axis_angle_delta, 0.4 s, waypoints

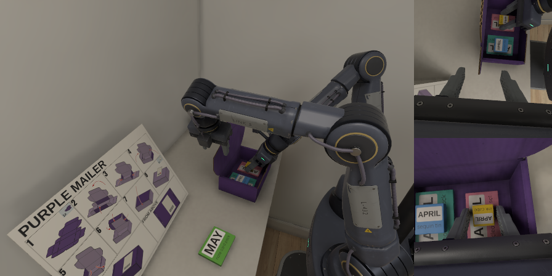R 452 -80 29, 53 1 -85, 2 -100 0, 44. L 512 121 218, 2 -44 -90, -100 -3 -1, 59. Base. Camera 261 641 628, 40 -74 -54, -88 -48 0

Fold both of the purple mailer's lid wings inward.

right position: 0.1 -0.9 8.4; rotation: -0.06 0.04 1.00 8.0
left position: 0.0 0.0 0.0
